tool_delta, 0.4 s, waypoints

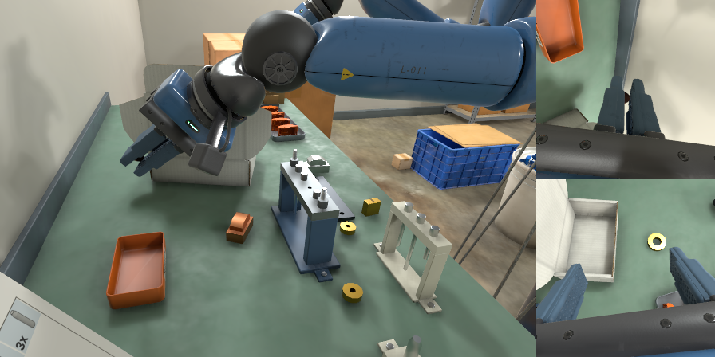R 14 132 839, -72 69 4, -11 -17 98, 94. L -157 193 387, -77 62 17, -64 -76 -11, 10. Base. Camera 399, 2 49 87, 100 -3 0

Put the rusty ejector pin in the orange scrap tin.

R500500500 L515519521495505558490
